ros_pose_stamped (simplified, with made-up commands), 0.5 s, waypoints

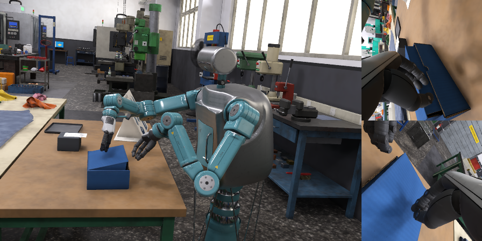R 594 -5 132, 20 3 -98, 12 99 5, 0, tips 12 40 122, 22 48 125, 4 51 125. L 464 80 124, 54 12 -83, -17 99 4, 18, tips 16 -32 123, 21 -64 124, 4 -66 124. Base. Camera 713 1451 577, -29 -94 -20, -96 27 9
right_pose: {position: {x: 0.5942, y: -0.0045, z: 0.1321}, orientation: {x: 0.061, y: 0.993, z: 0.020, w: 0.100}}
right_gripper: {position: 0.0000}
right_thumb: {thumb_x: 0.0125, thumb_y: 0.0401, thumb_z: 0.1222}
right_index: {index_x: 0.0223, index_y: 0.0478, index_z: 0.1248}
right_middle: {middle_x: 0.0042, middle_y: 0.0509, middle_z: 0.1248}
left_pose: {position: {x: 0.4641, y: 0.0801, z: 0.1244}, orientation: {x: -0.075, y: 0.954, z: 0.042, w: 0.287}}
left_gripper: {position: 0.0182}
left_thumb: {thumb_x: 0.0155, thumb_y: -0.0318, thumb_z: 0.1233}
left_index: {index_x: 0.0210, index_y: -0.0639, index_z: 0.1243}
left_middle: {middle_x: 0.0041, middle_y: -0.0660, middle_z: 0.1245}
base: {forward: 0.0000, left: 0.0000, turn_left: 0.000}

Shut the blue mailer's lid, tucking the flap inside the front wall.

right_pose: {position: {x: 0.5441, y: -0.0029, z: 0.1125}, orientation: {x: 0.057, y: 0.993, z: 0.022, w: 0.096}}
right_thumb: {thumb_x: 0.0135, thumb_y: 0.0418, thumb_z: 0.1220}
right_index: {index_x: 0.0233, index_y: 0.0511, index_z: 0.1256}
right_middle: {middle_x: 0.0041, middle_y: 0.0504, middle_z: 0.1246}
left_pose: {position: {x: 0.4686, y: 0.1265, z: 0.1480}, orientation: {x: -0.158, y: 0.969, z: -0.035, w: 0.188}}
left_gripper: {position: 0.0242}
left_thumb: {thumb_x: 0.0154, thumb_y: -0.0273, thumb_z: 0.1248}
left_index: {index_x: 0.0213, index_y: -0.0659, index_z: 0.1252}
left_middle: {middle_x: 0.0039, middle_y: -0.0665, middle_z: 0.1251}
base: {forward: 0.0001, left: 0.0000, turn_left: 0.000}
